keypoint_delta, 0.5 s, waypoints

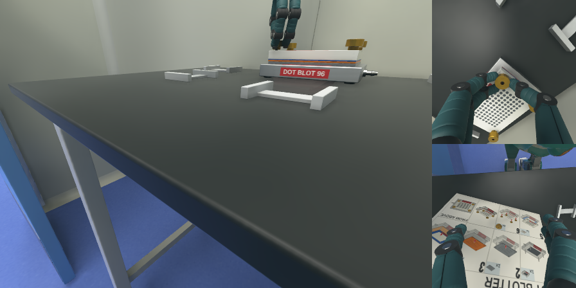R 289 -206 -15, 0 100 0, -77 0 64, 126, tips 0 -75 146, 12 74 147, -12 74 147. L 131 -24 466, 1 100 0, 0 0 100, 15, tips 0 16 145, 12 -18 147, -12 -15 146. Base. Head 40 25. Camera 51, 0 42 91, 100 0 0

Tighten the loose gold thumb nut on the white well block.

R500500500 L501500496517500475481501529t500490496i500511496m500505499 B500500500
